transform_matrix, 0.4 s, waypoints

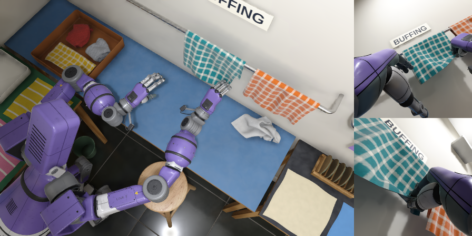R 863 -167 1080, 98 12 -17, 17 2 98, 0, tips 16 44 125, 22 52 126, 4 47 126, -12 47 121. L 644 4 1047, 90 1 -44, -44 0 -90, 92, tips 15 7 124, 21 -100 125, 4 -100 125, -12 -101 121. Base. Camera 360 -467 2126, 23 27 -93, 78 -62 1
right matrix: -0.125 0.171 0.977 0.863 0.992 0.020 0.123 -0.167 0.001 0.985 -0.173 1.080; gripper: 0.000; thumb: 0.016 0.044 0.125; index: 0.022 0.052 0.126; middle: 0.004 0.047 0.126; ring: -0.012 0.047 0.121
left matrix: 0.007 -0.440 0.898 0.644 -1.000 -0.003 0.006 0.004 0.000 -0.898 -0.440 1.047; gripper: 0.092; thumb: 0.015 0.007 0.124; index: 0.021 -0.100 0.125; middle: 0.004 -0.100 0.125; ring: -0.012 -0.101 0.121
base: 0.000 0.000 0.000

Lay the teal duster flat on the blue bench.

right matrix: -0.145 0.169 0.975 0.867 0.989 0.024 0.143 -0.143 0.000 0.985 -0.171 1.081; thumb: 0.020 0.082 0.103; index: 0.018 0.029 0.114; middle: 0.005 0.035 0.119; ring: -0.012 0.048 0.121
left matrix: 0.006 -0.439 0.898 0.644 -1.000 -0.003 0.006 0.004 0.000 -0.898 -0.439 1.047
base: 0.000 0.000 -0.026
